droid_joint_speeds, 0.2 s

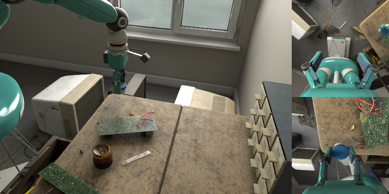R joints 5 34 86 -23 60 47, 541 -283 95, 0 0 -100, -64 -77 0, 46. L joints -36 41 57 -16 94 37, 491 -23 289, 0 0 -100, 0 -100 0, 96. Torso joints 446. Camera 258 -957 512, 42 73 -54, 87 -49 2

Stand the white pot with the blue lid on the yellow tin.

[0.33, -0.43, 0.28, 0.02, 0.03, -0.38, 0.55, 0.01, -0.01, 0.01, 0.00, 0.00, -0.01, 0.00, 0.000]
